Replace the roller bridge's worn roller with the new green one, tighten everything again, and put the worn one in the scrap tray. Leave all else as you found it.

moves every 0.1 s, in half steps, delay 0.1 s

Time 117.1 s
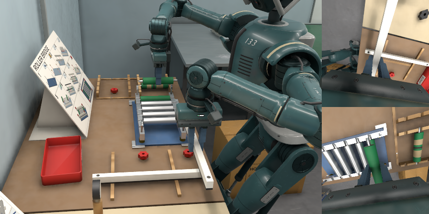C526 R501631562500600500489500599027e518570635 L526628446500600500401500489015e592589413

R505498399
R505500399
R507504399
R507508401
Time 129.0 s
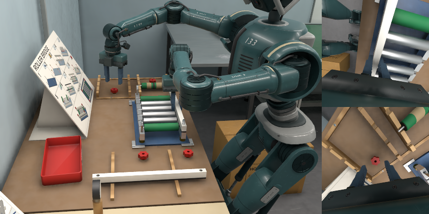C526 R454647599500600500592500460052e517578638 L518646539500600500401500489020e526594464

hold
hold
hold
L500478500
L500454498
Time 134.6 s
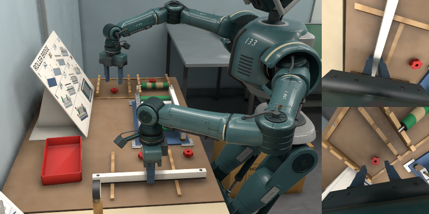C526 R454647599500600500592500460052e517578638 L496655448500600500488500599015e566597420

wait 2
L500482500
L500460500
L500438500
L500424500
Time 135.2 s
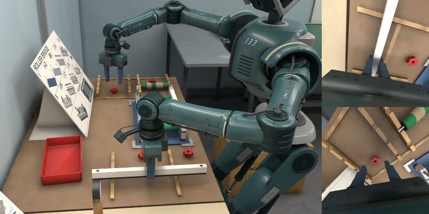C526 R454647599500600500592500460052e517578638 L496650448500600500488500599015e566596420

L498418506500496500500
L497422518500492500500
L495446538500482500500
L492472557500470500500
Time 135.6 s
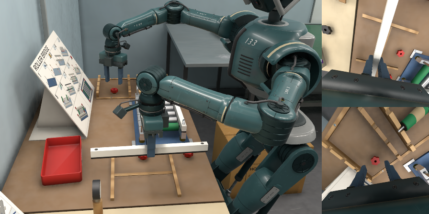C526 R454647599500600500592500460052e517578638 L496633451500600500483500599015e565592420

L491488565500466500500
L493496569500466500500e465490521
L493498569500466500500e466492523
L491498567500464500500
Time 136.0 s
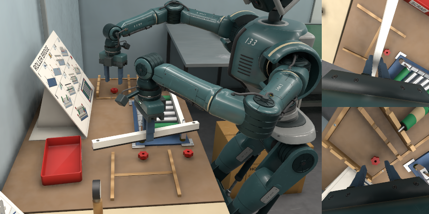C526 R454647599500600500592500460052e517578638 L494630465500600500458500591015e557590424

L491500567502466500500
L493498567502466500500
L493498569500464500500
L493498569500464500500
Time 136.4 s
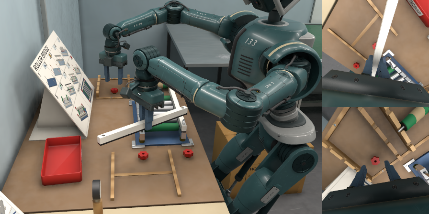C526 R454647599500600500592500460052e517578638 L492630482500600500433500574015e546590433

L491500567500466500500
L491500567500466500500
L493498569500464500500
L493498567500466500500
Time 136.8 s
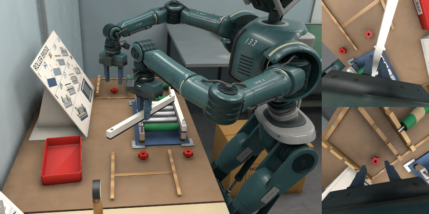C526 R454647599500600500592500460052e517578638 L490630495500600500417500556015e540590439

L491498567502466500500
L491498567502464500500
L491498567500464502500
L493498567498466502500
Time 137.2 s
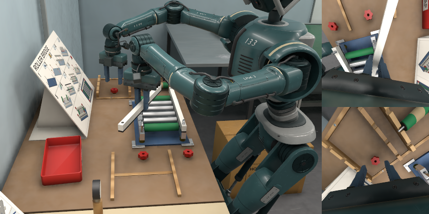C526 R454647599500600500592500460052e517578638 L488630510501600500405500532015e533589449

L493498569500466500500
L491498567500466500500
L492500563500468500500
L492500557500470502500
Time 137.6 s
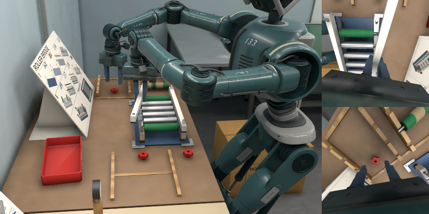C526 R454647599500600500592500460052e517578638 L486630525501600500400501506015e527588462

L493506549500476502500
L497510536502482500500
L497516520502490500500
L498520506
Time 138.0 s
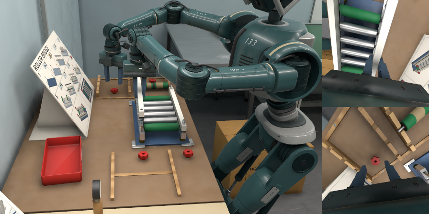C526 R454647599500600500592500460052e517578638 L484632534500600500401500489015e524589471

hold
L500504500500500500500
hold
hold
hold
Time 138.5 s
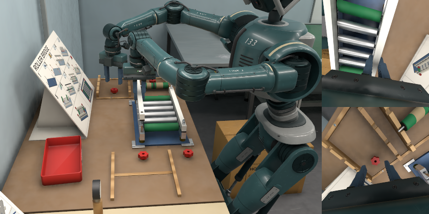C526 R454647599500600500592500460052e517578638 L484634535500600500401500488015e523590471

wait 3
L502502500
L502506502
L500508500
L500508500
L500506500
